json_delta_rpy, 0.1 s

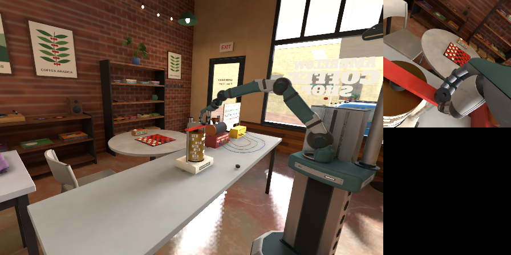R 359 -618 307, 14 3 -99, 24 -97 0, 22, tips 8 27 123, 21 65 125, 4 63 125. Base. Camera 1090 365 550, -52 -82 -22, -85 53 4

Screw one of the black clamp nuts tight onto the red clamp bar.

{"arm": {"rotation": {"roll": 0.4, "pitch": -2.0, "yaw": -2.4}, "grip": 0.07}}
